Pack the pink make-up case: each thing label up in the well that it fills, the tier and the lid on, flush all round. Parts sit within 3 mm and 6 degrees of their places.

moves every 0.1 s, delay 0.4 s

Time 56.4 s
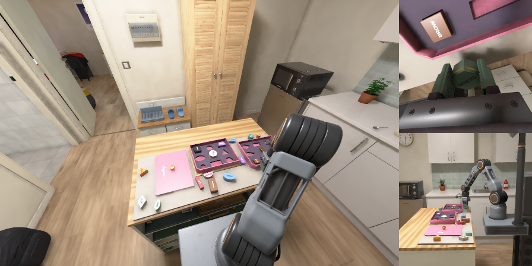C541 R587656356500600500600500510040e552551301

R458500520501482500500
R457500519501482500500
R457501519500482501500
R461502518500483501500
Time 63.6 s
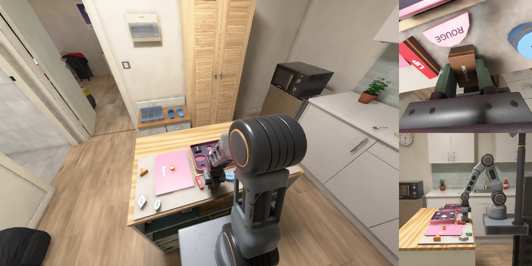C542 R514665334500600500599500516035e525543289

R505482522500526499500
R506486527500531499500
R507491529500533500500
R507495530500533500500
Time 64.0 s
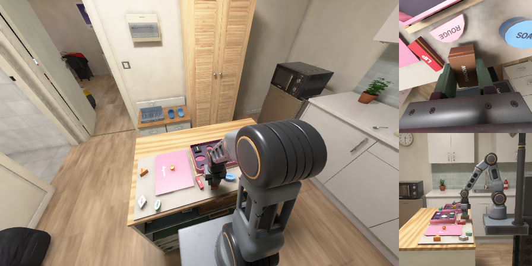C541 R515656337500600500600500502035e527541283

R507498530500533500500
R507500530500533500500
R507501530501533500500
R506503528501532500500
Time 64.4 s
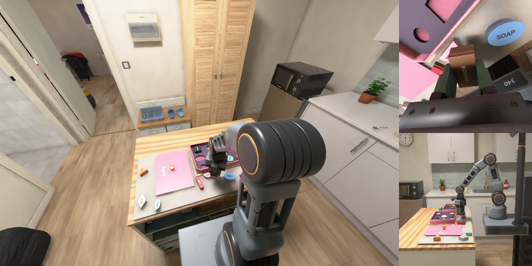C542 R518651349500600500590500456035e527543289

R505504524500530500500
R505505519500525499500
R503505513501518499500
R501503506501509500500
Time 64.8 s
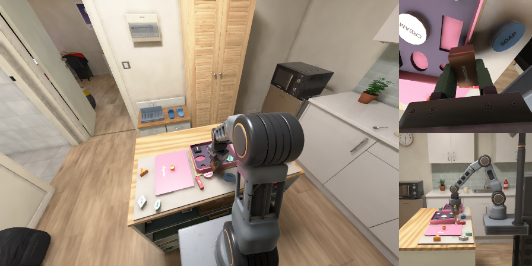C542 R521651363500600500552500415035e528546298

R500501501500503500500
hold
R500499500
R500501500
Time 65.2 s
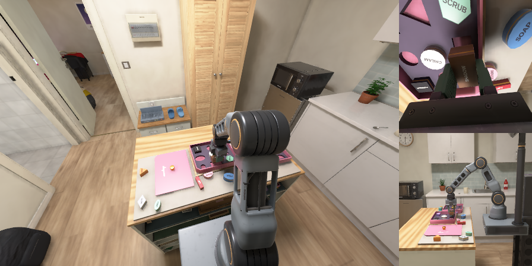C542 R523654369500600500526500404035e528549304

R500510500
R500519500
R500520500
R500517500
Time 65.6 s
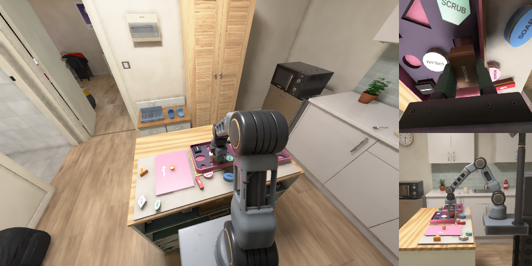C541 R523654369500600500526500403035e528549304

R500514499
R500511500
R500506500
hold
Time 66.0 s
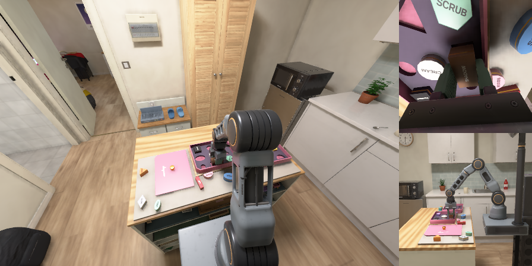C542 R523662369500600500526500403035e527552309

hold
R500500500500500500510
R500500500500500500505
hold
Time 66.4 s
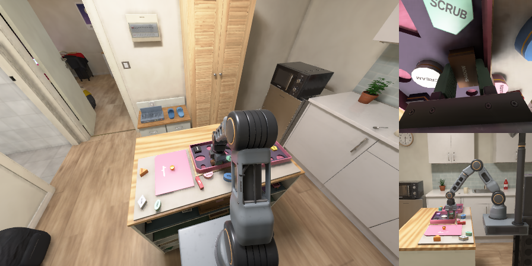C542 R523665369500600500526500403035e527553311

hold
hold
hold
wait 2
R500490500
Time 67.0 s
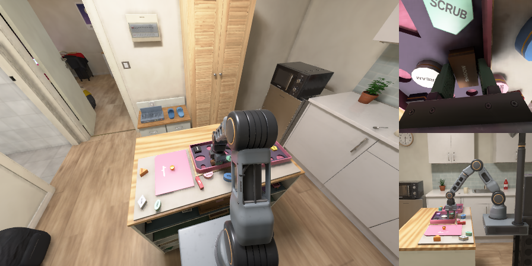C542 R523665369500600500526500403040e527553311

R498480499
R487478492500497500500
R474483485500494500508
R463489479500491500500
R457494475500489500500
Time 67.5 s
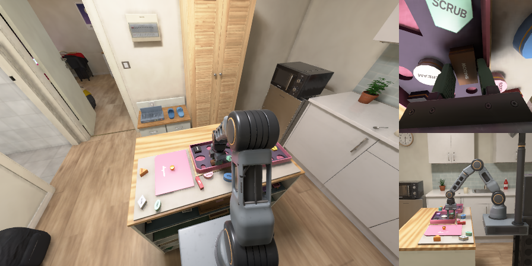C542 R522660369500600500526500403040e527551308

R454497473500487500500
R453499473499486500500
R453500473499486501500
R453501473500485501500
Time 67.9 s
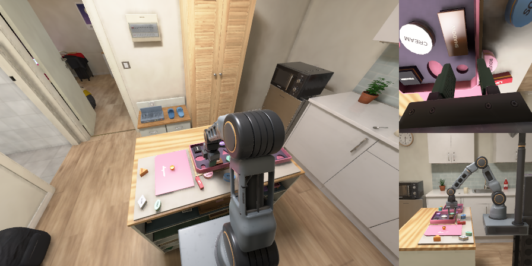C542 R507655360500600500538500407044e522547299

R453501473500485501500
R452500473500485500500
R453500474500486500500
R452500474499486501500
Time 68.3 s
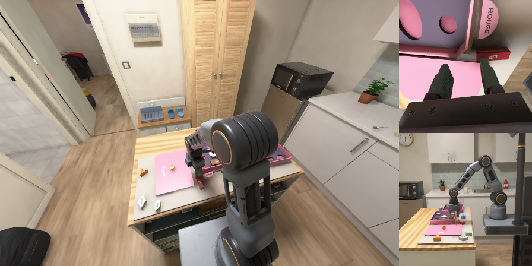C542 R486655348500600500557500418048e516546294

R453500474499485501500
R452500474500485501500
R452501473500486501500
R453501473499486500500
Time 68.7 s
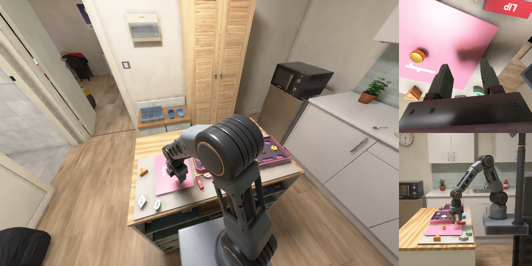C542 R463655335500600500575500434048e508547291

R456501476499486500500
R460501479500487501500
R469502483500489501500
R478502488500492501500
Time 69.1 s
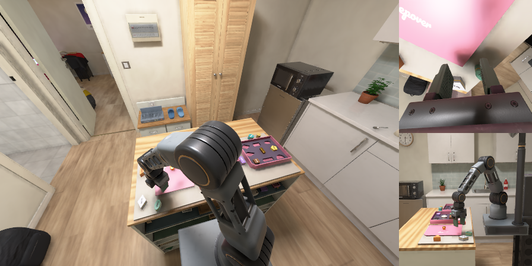C542 R442655323501600500588499452048e499550288

R488502494500496500500
hold
hold
hold
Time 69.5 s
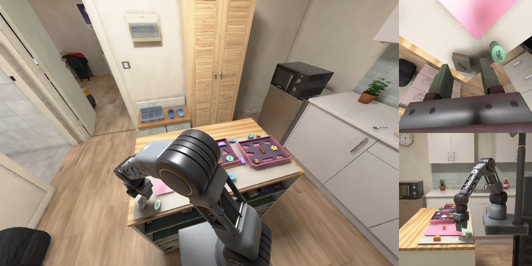C541 R431655317500600500594500465048e491553287

hold
R499516500499502500500
R499530501499503500500
R499529501500503501500
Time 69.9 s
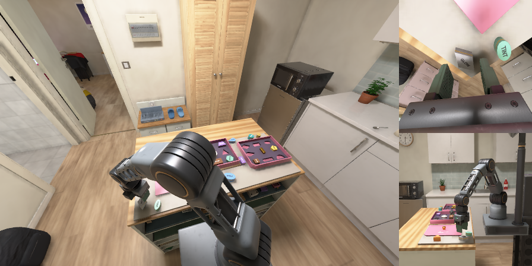C542 R430656316500600500594500466048e491554287

R499519500
R500508500
R500502500
hold
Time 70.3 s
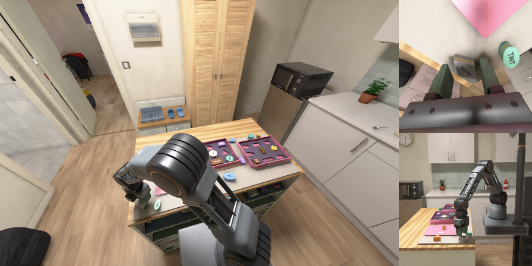C542 R430665316500600499593500462048e486557289

R500500500500500500475
hold
hold
hold
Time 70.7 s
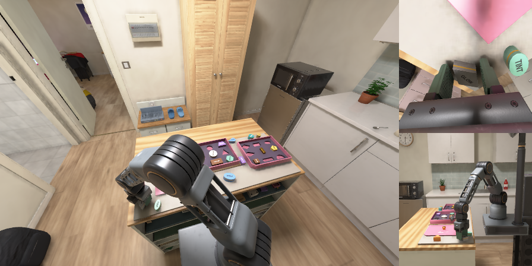C541 R429667316500600500593500462048e485558290

hold
hold
hold
hold
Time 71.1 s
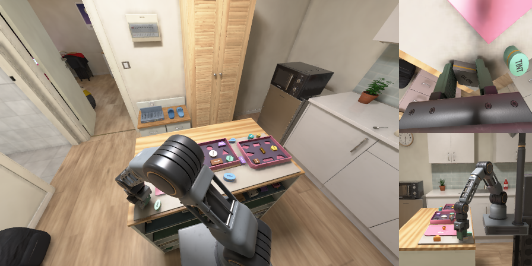C542 R429667317500600500593500462033e485558290

R501494500
R502487500
R507477504500502500500
R515471509500505499500
R527473515500508499500
R538479521500511500500
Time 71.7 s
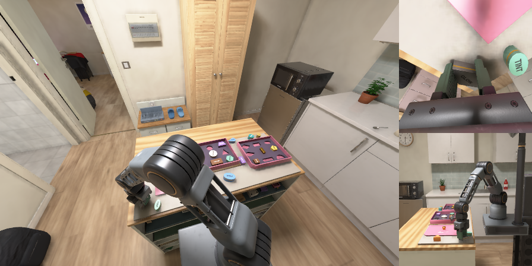C542 R430666317500600500593500462033e487557289

R544487525500513500500
R546495526500513500500
R546499526500513499500
R546500526500513499500
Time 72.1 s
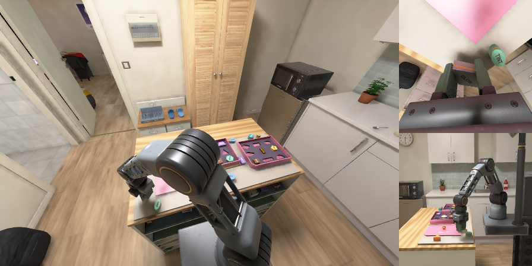C541 R441654323500600500588500452033e498550288

R547500526500514499500
R547500527501514499500
R547501527501513500500
R547501526500513500500
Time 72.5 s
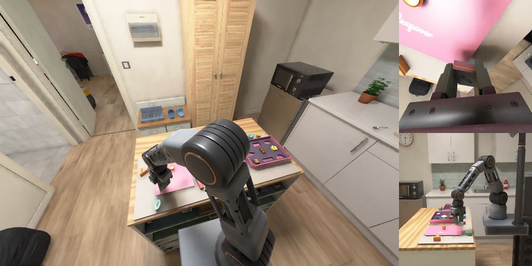C542 R458652333500600499578500437033e508547289

R546500526500514499500
R546500527500514499500
R546500527500513499500
R547501527501513499500
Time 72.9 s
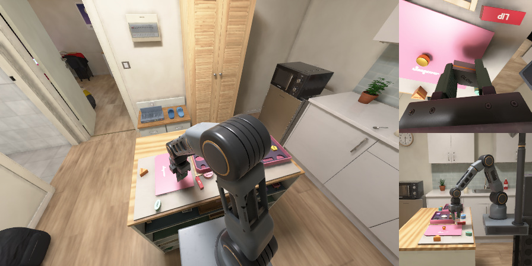C542 R482652346499600499561500421033e515545292

R547501527501513499500
R546500527500514500500
R546500527500514500500
R547500527500513499500
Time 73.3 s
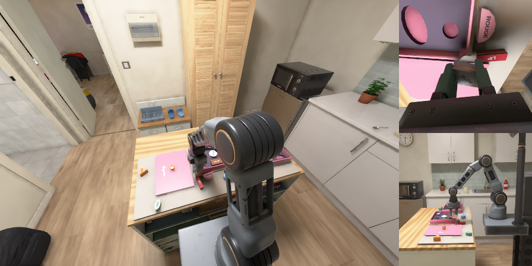C542 R499652356500600499546500411033e521546296

R547501527500513499500
R546501528501514499500
R546500528501514499500
R546500527500513500500
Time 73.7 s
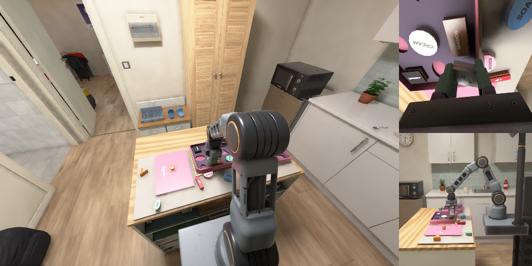C542 R520652367499600500527500404033e528548303

R547501527500513500500
R547501528500514499500
R547500527500514499500
R546501527501513500500
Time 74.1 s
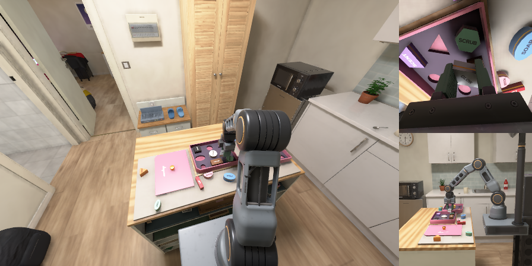C541 R543652381499600500504500400033e535553311

R543503525501513500500
R538504522500512499500
R529505517500510499500
R520507512500507500500
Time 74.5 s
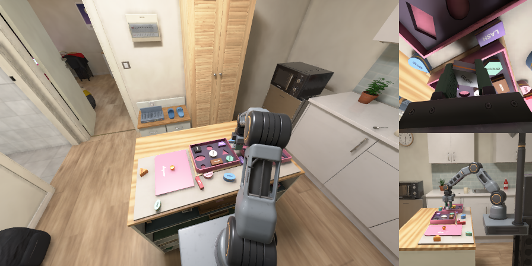C542 R561652391500600499486499401033e545562320

R510505506501504500500
hold
R500499500
hold
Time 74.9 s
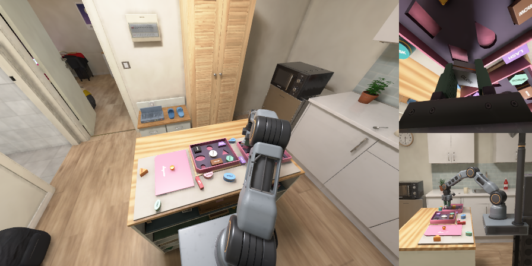C542 R576654399500600500470499405033e551571326

R500501500
R499508500
R499515501500499500500
R500518501
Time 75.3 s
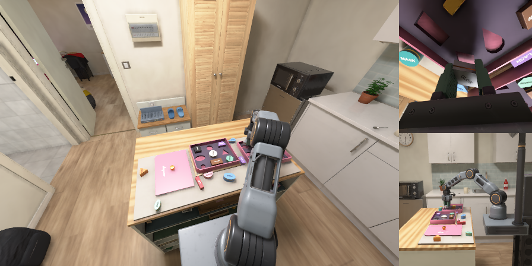C542 R577655400500600500468500405033e552571326

R500516500
R500514500
R500510500
R500506500
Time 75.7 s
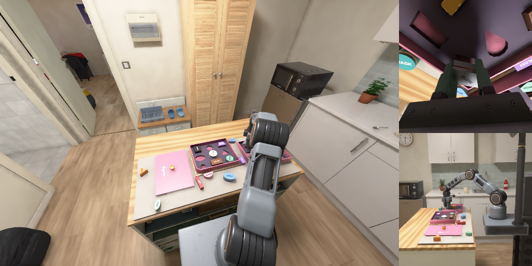C542 R577661400500600500468500405033e552573328

hold
hold
hold
R500500500500500500510
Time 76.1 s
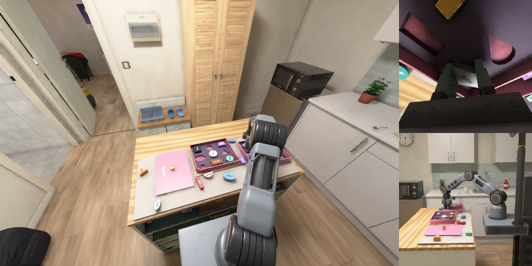C542 R577665400500600500468500405033e552575329

R500500500500500500508
hold
hold
hold
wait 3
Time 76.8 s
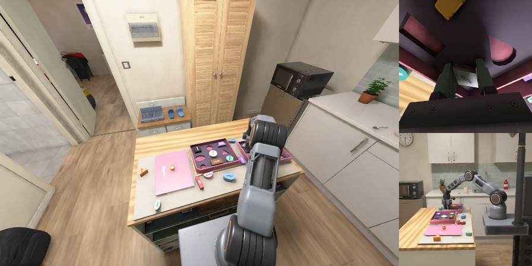C542 R577665400500600500468500405041e552575329

R500489500
R498479501
R491478507500498500500
R482483514500496500506
R474489521499493500500
R469494525499491500500
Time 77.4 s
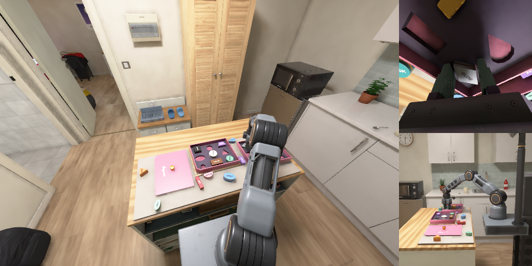C542 R577660401500600500468500405041e552573328

R469498526500491500500
R471500524500491500500
R478502518500492500500
R485503513501494500500
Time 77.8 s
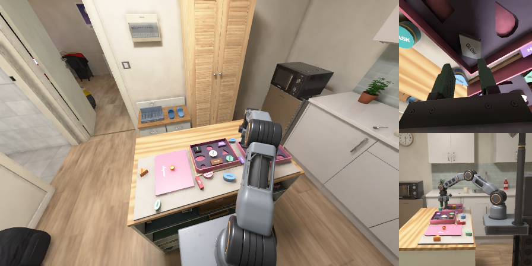C541 R567655409500600500478500402046e547576331

R492501507
hold
hold
hold
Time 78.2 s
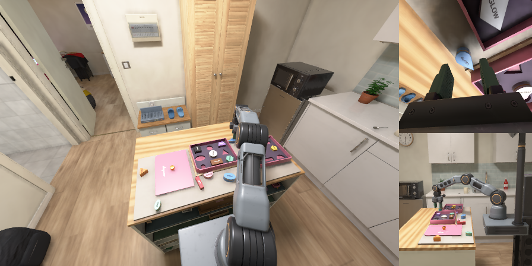C542 R557656417500600500489500401047e543583336

R500517499
R500533499
R500532499
R500519500
R499508499500500500500
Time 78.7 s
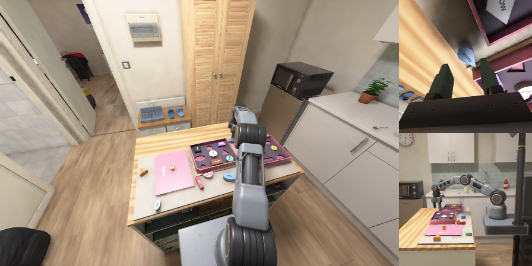C541 R556656418500600501490501401047e542584337

hold
R500500500
R500500500500500500476
hold
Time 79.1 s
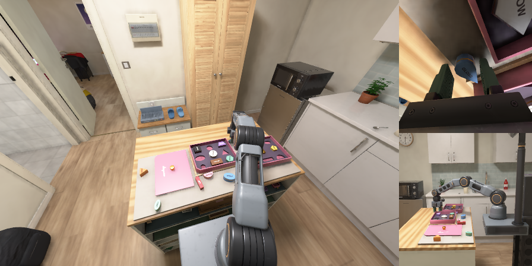C542 R556668417500600500490500401047e543588339

hold
hold
hold
hold
hold
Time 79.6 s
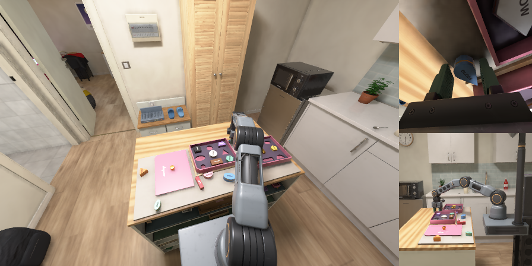C542 R556668417500600500490500401045e543588339

hold
R501494500
R501488500500499500500
R501486499500494500500
R501488498500488500500
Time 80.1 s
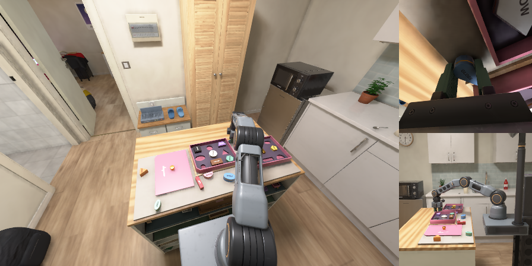C542 R556668417500600500490500401032e543588339

R502488496500481500500
R503487494500476500500
R505487493500472500500
R506489491499470500500
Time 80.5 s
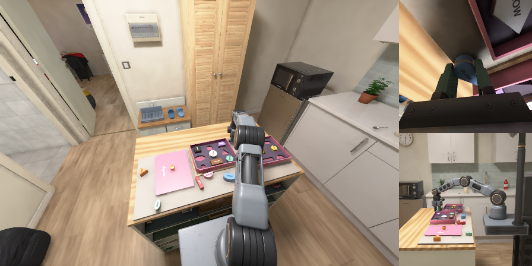C542 R556663417500600500496500400032e543585337

R507490489499469500500
R508491488500469500500
R508492488500469501500
R508494488499468501500
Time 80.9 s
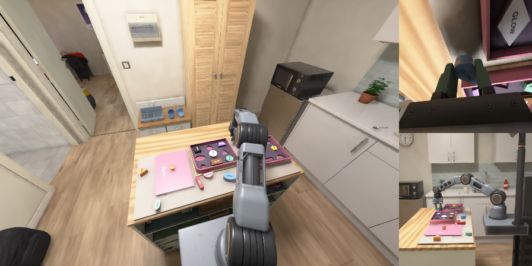C542 R558658414500600500534500406032e543580335

R508496488499469500500
R509496487500469500500
R509496487500469500500
R509498486500469500500
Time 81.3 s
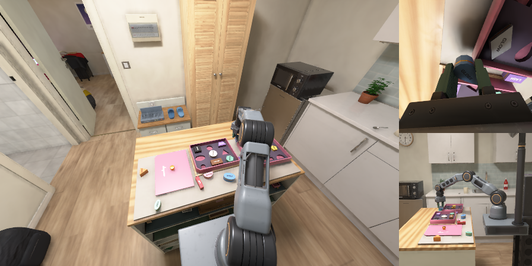C542 R561654409500600500573500432032e545574331

R508499487500469500500
R509499487500469500500
R509500487500468500500
R508500487500468500500
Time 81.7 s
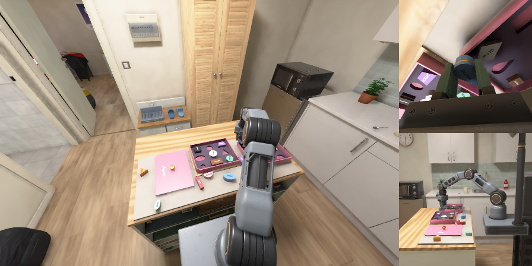C542 R565653404500600500596500473032e546570327

R509500486499469500500
R509501487499469500500
R509501487500469500500
R508501487500469500500
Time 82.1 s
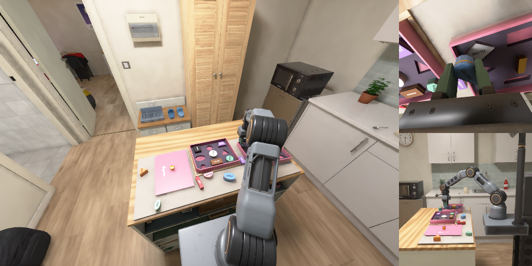C542 R569653398500600500598500521032e547566323

R508501487500469500500
R508502487500469500500
R508503488500470500500
R508503489500472500500
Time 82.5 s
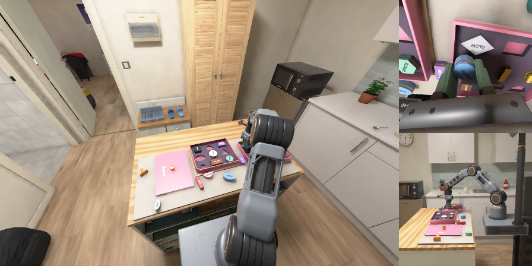C542 R573653391500600500573500568032e549563320

R505504492500477500500
R503503495500483500500
R502502498500491500500
hold
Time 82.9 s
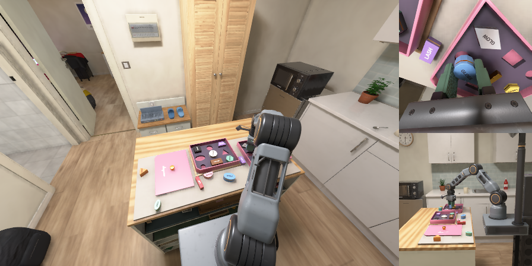C541 R576654387500600500541500591032e550561317

R500500500
R499500500500500500500
hold
R500500500
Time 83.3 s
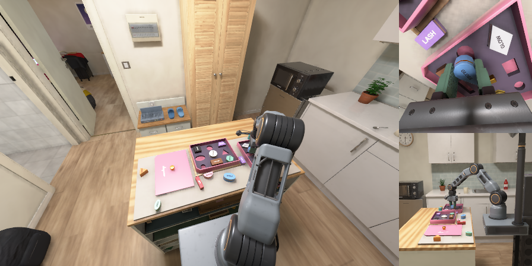C542 R578655385500600500520500598032e550561317

R500504500
R500511501500499500500
R500517501
R500518500
